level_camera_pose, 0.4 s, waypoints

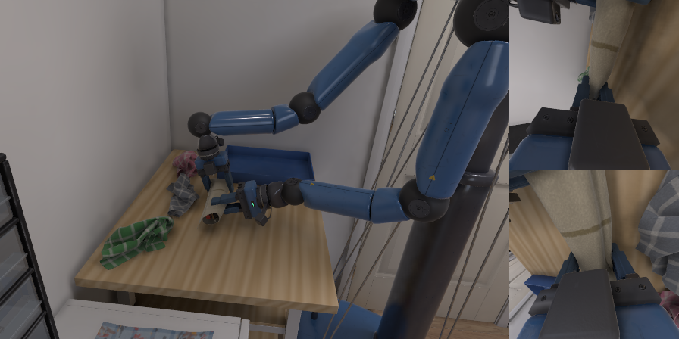R -74 541 937, 29 96 -3, -95 29 9, 60. L -73 521 812, -95 31 8, 31 95 -3, 20. Base. Camera 583, 3 44 90, 100 -6 0
R481635484529596497405529509060 L482630453405531508531595497020 B500500500

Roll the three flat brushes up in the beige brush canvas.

R481635484529596497405529509057 L482630453405531508531595497018
